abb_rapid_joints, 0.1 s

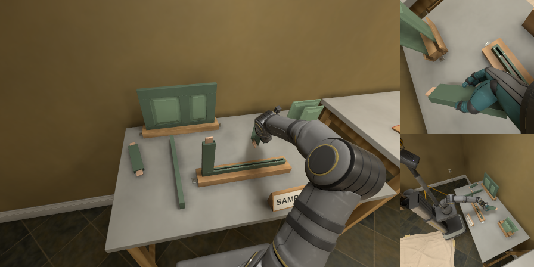R joints 58 35 46 97 122 -34 3, 586 -223 117, 90 -4 -44, -41 -45 -79, 35, tips 11 14 104, 19 60 105, 4 63 106. Torso joints 463. Base. Camera 27 149 662, 73 -13 -67, -18 -98 0
MoveAbsJ [58.0,34.9,46.0,96.8,121.8,-33.5,2.6], vmax, fine, tool0;
g_MoveTo 35.2;
Set_thumb [11.1,14.0,104.4];
Set_index [19.4,60.4,105.4];
Set_middle [4.0,63.1,105.5];
Set_torso [463.0];
Set_base [0.0,0.0,0.0];

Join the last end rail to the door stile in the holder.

MoveAbsJ [66.9,34.1,52.5,98.4,132.3,-32.8,0.1], vmax, fine, tool0;
g_MoveTo 20.1;
Set_thumb [16.5,52.0,90.3];
Set_index [17.2,35.9,96.3];
Set_middle [4.4,44.7,98.9];
Set_base [-0.1,0.0,0.0];
